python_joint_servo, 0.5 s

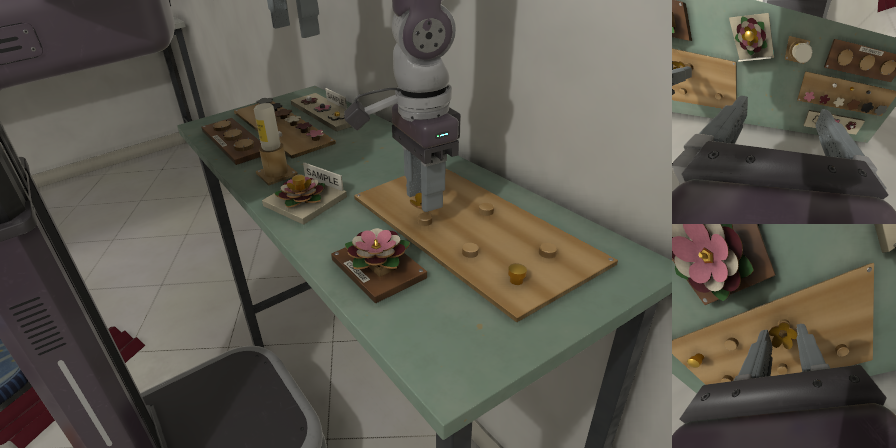R joints 20 62 19 99 7 1 -16, 381 -304 56, 0 0 -100, 19 98 0, 36. L joints -36 31 12 113 0 24 36, 350 -23 257, 0 0 -100, 0 100 0, 94. Torso joints 842. Base. Camera -4 -791 423, 37 75 -55, 86 -50 -11
right.servo_j([0.343, 1.083, 0.328, 1.722, 0.131, 0.013, -0.287])
right.gripper.move(0.036)
left.servo_j([-0.631, 0.538, 0.213, 1.973, -0.001, 0.418, 0.632])
left.gripper.move(0.094)
torso.move(0.842)
base.move(0.000, 0.000, 0.000)

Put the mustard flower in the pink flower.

right.servo_j([0.529, 0.985, 0.365, 1.970, -0.003, -0.174, -0.013])
right.gripper.move(0.035)
left.servo_j([-0.631, 0.520, 0.248, 1.951, -0.001, 0.423, 0.631])
